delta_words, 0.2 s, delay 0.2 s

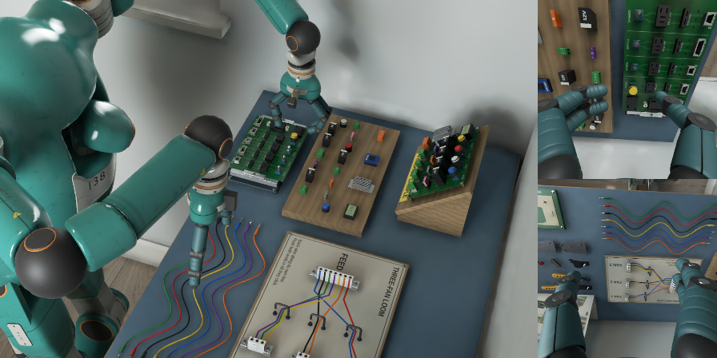R -48 1097 1016, 0 100 0, 24 0 97, 126, tips 0 -75 146, 12 74 147, -12 74 147. L 128 1276 1561, 3 100 -2, -94 3 33, 62, tips 0 47 145, 12 -33 134, -12 -32 133. Base. Camera 1357, 3 68 73, 100 -5 0

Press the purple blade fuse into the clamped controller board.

R right 0 L right 7 down 5 near 10 close 33t500483485i500517496m500518497 B500500500
